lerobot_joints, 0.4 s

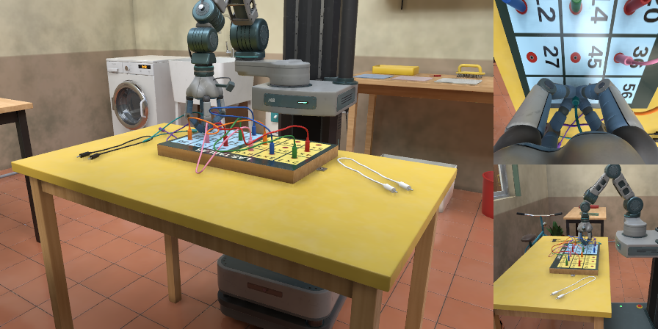R joints 96 -99 27 122 0 31 54, 370 -149 55, 0 0 -100, 63 -78 0, 5, tips 0 -10 152, 9 0 153, 0 14 155, -15 0 155. Torso joints 573. Base. Camera 1447 556 349, -84 -44 -31, -46 89 -1
{"j1.pos": 96.5, "j2.pos": -99.4, "j3.pos": 26.6, "j4.pos": 122.2, "j5.pos": 0.2, "j6.pos": 31.1, "j7.pos": 53.7, "grip.pos": 3, "thumb_x.pos": 0.0, "thumb_y.pos": -10.1, "thumb_z.pos": 152.5, "index_x.pos": 9.5, "index_y.pos": 0.0, "index_z.pos": 152.9, "middle_x.pos": 0.0, "middle_y.pos": 13.9, "middle_z.pos": 154.5, "ring_x.pos": -14.6, "ring_y.pos": 0.0, "ring_z.pos": 154.8, "t1.pos": 572.9, "forward.pos": 0.0, "left.pos": 0.0, "turn_left.pos": 0.0}

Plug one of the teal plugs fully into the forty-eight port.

{"j1.pos": 96.0, "j2.pos": -98.9, "j3.pos": 29.5, "j4.pos": 122.1, "j5.pos": 0.2, "j6.pos": 28.3, "j7.pos": 53.7, "grip.pos": 0, "thumb_x.pos": 0.0, "thumb_y.pos": 7.4, "thumb_z.pos": 140.7, "index_x.pos": -20.2, "index_y.pos": 0.0, "index_z.pos": 129.6, "middle_x.pos": 0.0, "middle_y.pos": -20.4, "middle_z.pos": 128.7, "ring_x.pos": 20.1, "ring_y.pos": 0.0, "ring_z.pos": 128.4, "t1.pos": 572.4, "forward.pos": 0.0, "left.pos": 0.0, "turn_left.pos": 0.0}
